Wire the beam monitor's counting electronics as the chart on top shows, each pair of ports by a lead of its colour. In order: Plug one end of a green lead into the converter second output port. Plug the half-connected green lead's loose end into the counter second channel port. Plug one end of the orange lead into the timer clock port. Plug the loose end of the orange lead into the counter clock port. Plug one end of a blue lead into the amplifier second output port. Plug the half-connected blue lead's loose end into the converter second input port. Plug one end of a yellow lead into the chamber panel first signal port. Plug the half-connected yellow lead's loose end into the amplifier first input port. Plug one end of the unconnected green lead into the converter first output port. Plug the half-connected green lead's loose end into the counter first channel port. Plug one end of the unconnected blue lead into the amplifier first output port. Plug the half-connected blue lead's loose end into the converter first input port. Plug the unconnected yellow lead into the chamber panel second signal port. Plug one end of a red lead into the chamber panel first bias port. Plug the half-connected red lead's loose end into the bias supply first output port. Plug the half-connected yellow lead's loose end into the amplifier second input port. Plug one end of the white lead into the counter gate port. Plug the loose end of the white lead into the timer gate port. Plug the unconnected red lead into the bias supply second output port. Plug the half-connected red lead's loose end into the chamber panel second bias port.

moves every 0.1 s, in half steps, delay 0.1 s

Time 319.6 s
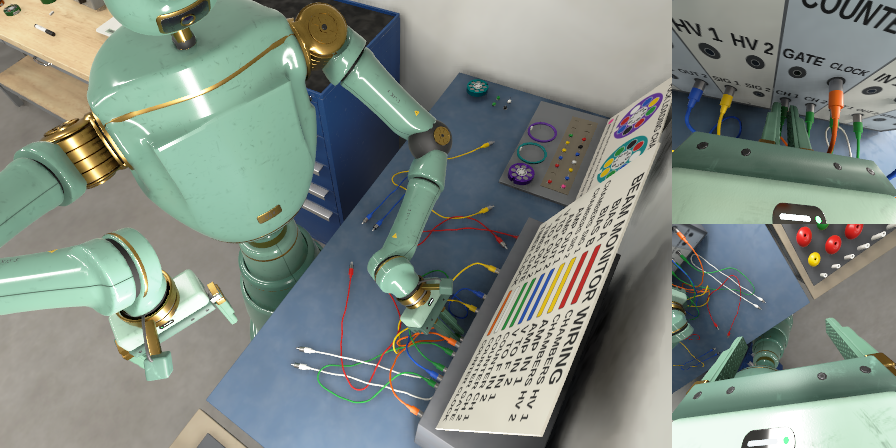C555 R433647303500600500418500443110e360599306 L541728331563566459446500416028e531671417

hold
hold
hold
L498500499e487520509
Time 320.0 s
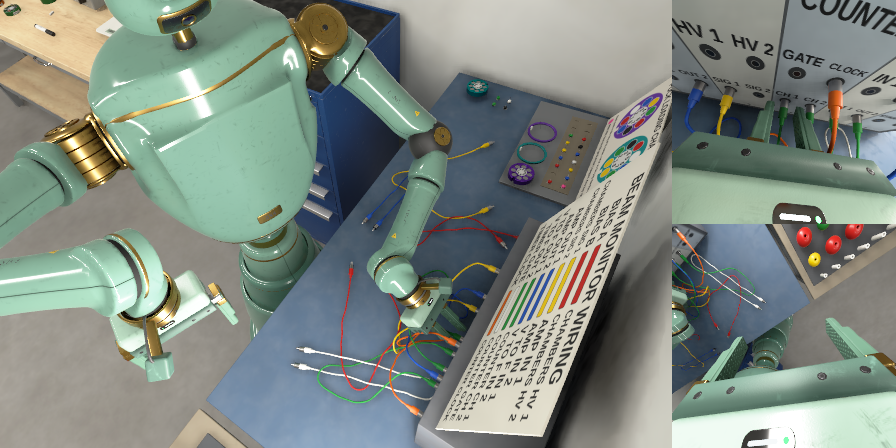C555 R433647303500600500418500443110e361599306 L541728331563566459446500416028e531671417

Le473540520
L497500501e464548525
L497500501500500500500e458548524
Le455544521
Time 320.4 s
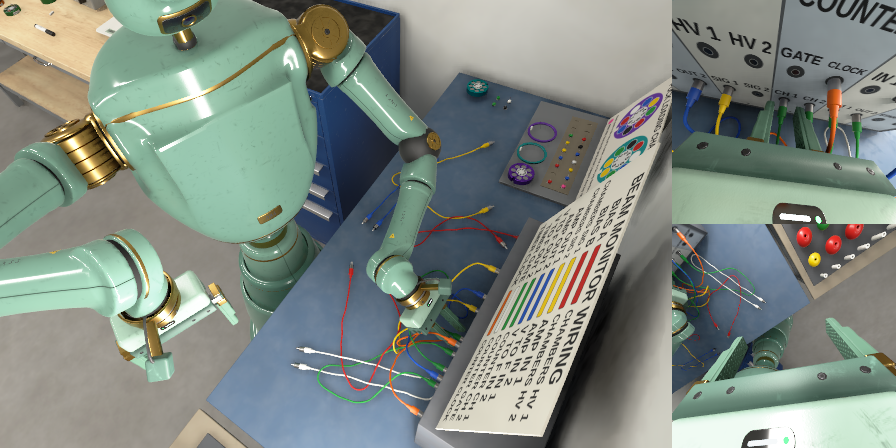C555 R433647303500600500418500443110e360599306 L540729331563566459446500416028e523681422

Le451542519
L499498502e447540515
L497498501e444538511
Le441534508
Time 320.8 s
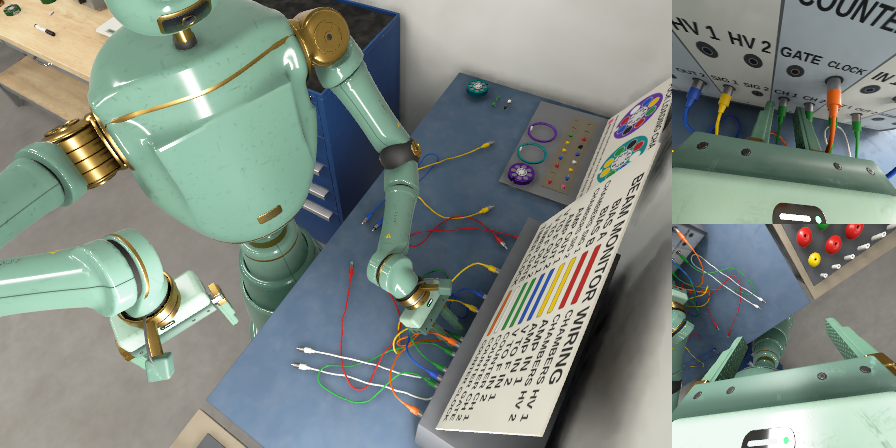C555 R433647303500600500418500443110e360599306 L541728331563566459446500416028e512689425

L497498501e438530504
L488486507498502499500e453522511
L474470517
L461454526500504500500
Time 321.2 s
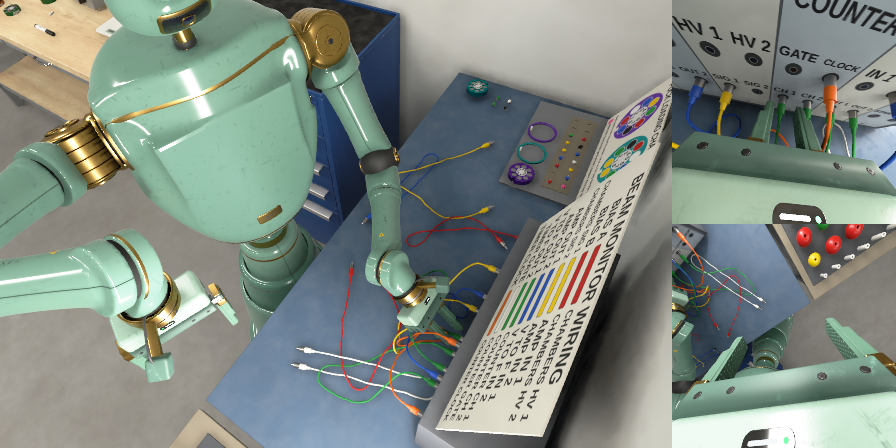C555 R433647303500600500418500443110e360599306 L538725333562566458445499417028e502694428

L450446532500506500500
L445444536500508500500
L446444539500510500500
L452458550500516500500
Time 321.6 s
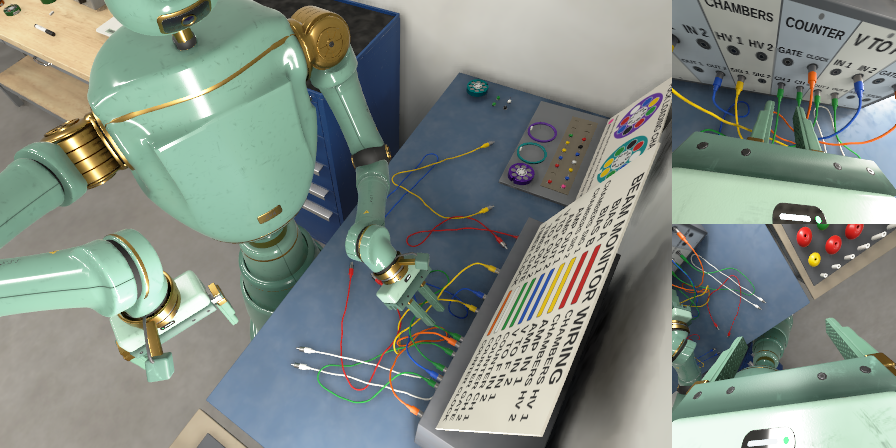C555 R433647303500600500418500443110e360599306 L527714340560566454440500420028e497697435

L460476563502526501500
L470494568502532501500
L479508568501536503500
L486518567501536503500
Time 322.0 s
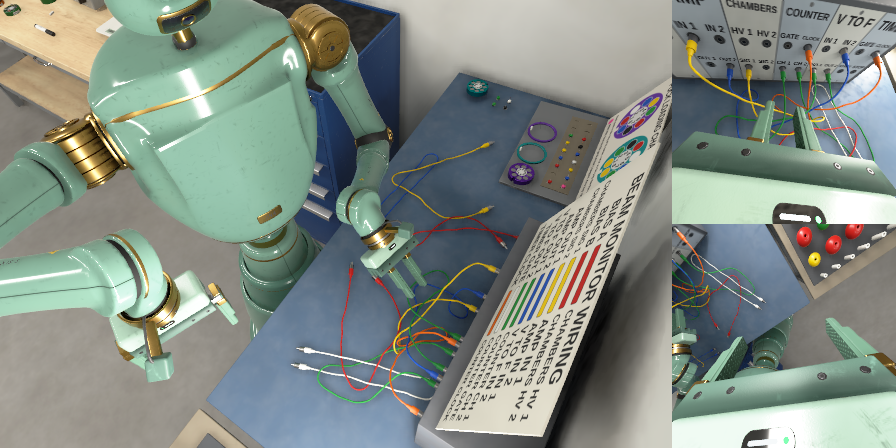C555 R433647303500600500418500443110e360599306 L520711354548567443423500436028e504696454

L486520567504538502500
L486520567504538502500
L486520568503538504500e564426590
L485520570503538504500e561416582
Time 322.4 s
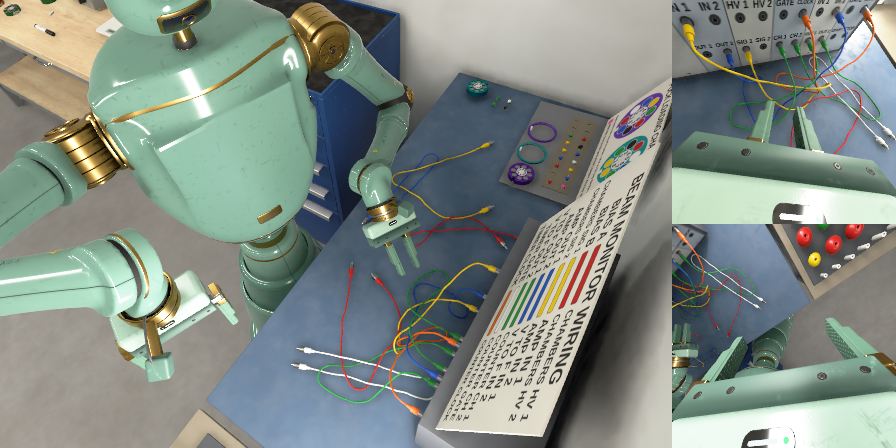C555 R433647303500600500418500443110e360599306 L517715368530568433409500460028e519682474

L486518568504536502500
L488518567502536501500
L488520567502538501500
L486518567504538502500
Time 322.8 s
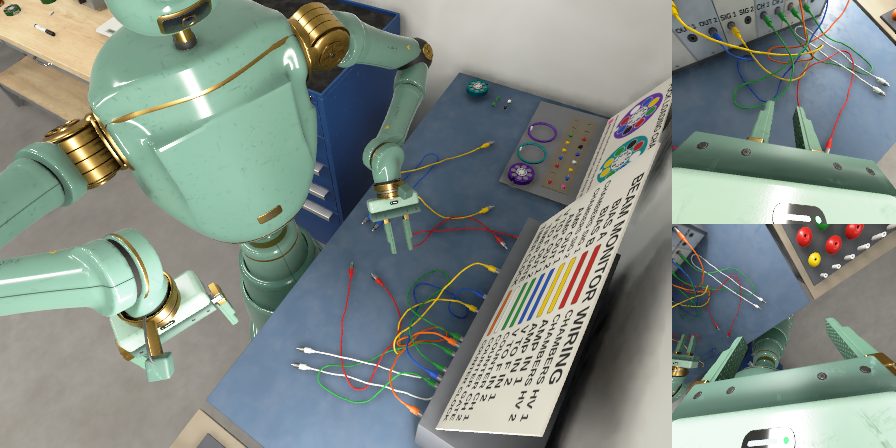C555 R433647303500600500418500443110e360599306 L514719380513569429401500483028e528667485

L486518567504536502500
L488518567504536502500
L488518567502538501500
L486516567503538499500
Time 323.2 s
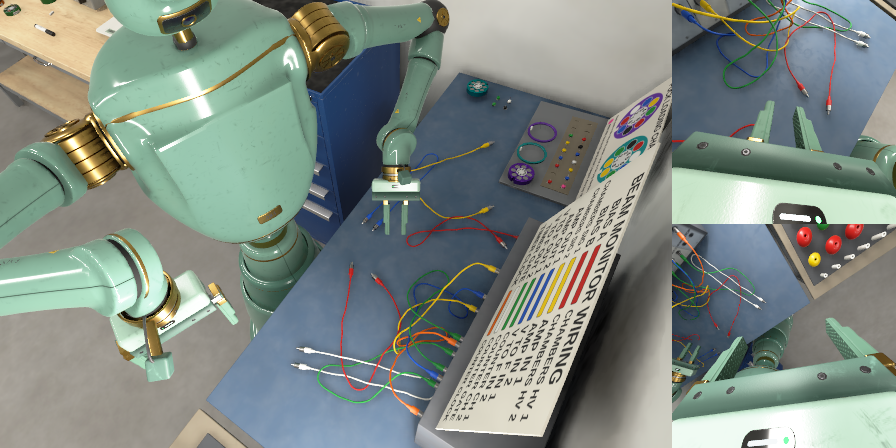C555 R433647303500600500418500443110e360599306 L511723396490571430401500514028e538644490

L486516568503536499500
L488516567502536501500
L489516566504536502500
L487520565504536500500
